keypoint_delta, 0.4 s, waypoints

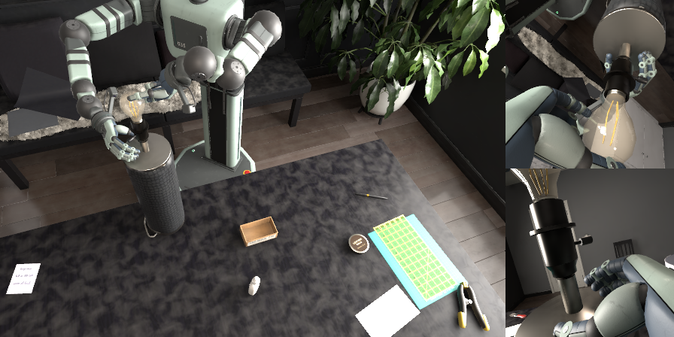R -269 767 624, 93 34 -16, -6 -28 -96, 56, tips 16 6 105, 18 74 106, 3 75 105, -9 76 102. L -239 596 628, -94 25 -24, -3 -75 -66, 43, tips 13 0 105, 12 -76 105, 5 -37 55, -8 -36 49. Camera 1200, 5 81 59, 100 -7 0

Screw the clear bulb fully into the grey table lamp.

R500503500500502505500501496t497499500i500500500m500499500r499500500 L477500546555497420521504421t500501499i500496500m500500505r500502506
